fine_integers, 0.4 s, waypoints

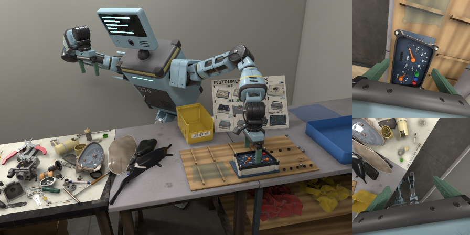R 393 -179 376, 0 0 -100, 0 -100 0, 110. L 283 722 92, 0 1 -100, -71 -70 -1, 110. Base. Camera 1243 1065 792, -70 -55 -46, -59 81 -7
39289,-17920,37572,-31406,-4,-33,11000,28282,72169,9198,-28909,12086,40,11000,0,0,0

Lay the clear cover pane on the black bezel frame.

39313,-17910,37563,-31405,-6,-31,11000,39185,60624,9391,-29023,11991,5,11000,3,4,0
